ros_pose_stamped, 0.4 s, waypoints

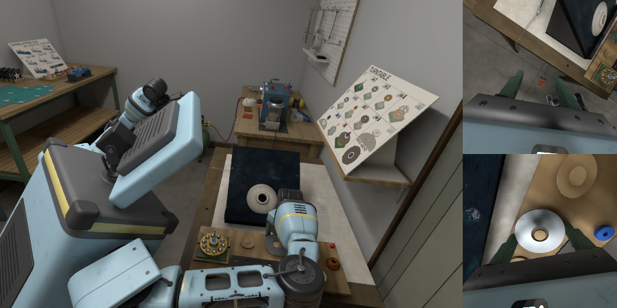R 587 -244 30, -1 0 -100, -5 -100 0, 94. L 484 272 280, 38 -19 -91, -42 -91 1, 65. Base. Camera 26 -569 756, 58 64 -51, 77 -63 8
right_pose: {position: {x: 0.5867, y: -0.2437, z: 0.0304}, orientation: {x: -1.000, y: 0.027, z: 0.004, w: 0.002}}
right_gripper: {position: 0.0935}
left_pose: {position: {x: 0.4842, y: 0.2720, z: 0.2804}, orientation: {x: 0.953, y: -0.211, z: 0.212, w: 0.050}}
left_gripper: {position: 0.0647}
base: {forward: 0.0000, left: 0.0000, turn_left: 0.000}

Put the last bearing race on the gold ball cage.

right_pose: {position: {x: 0.5811, y: -0.2393, z: 0.0523}, orientation: {x: -1.000, y: 0.031, z: 0.004, w: 0.002}}
right_gripper: {position: 0.0855}
base: {forward: -0.0001, left: 0.0000, turn_left: 0.000}
